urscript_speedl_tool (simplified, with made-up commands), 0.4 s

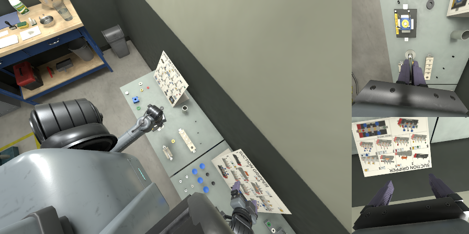R 342 670 -173, 56 71 43, -60 0 80, 94. L -112 793 218, 0 100 0, 93 0 37, 11. Base. Head 53 71. Camera 1064, 0 95 32, 100 0 0

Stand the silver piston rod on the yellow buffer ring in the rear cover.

right: speedl(in_tool([0.000, 0.000, 0.000, 0.00, 0.00, 0.00]), a=5)
right: rq_move(0)
left: speedl(in_tool([0.000, -0.002, -0.001, 0.00, 0.00, 0.00]), a=5)
left: rq_move(255)
set_base([0.095, 0.183, 0.421])
set_head([0.00, 0.00])
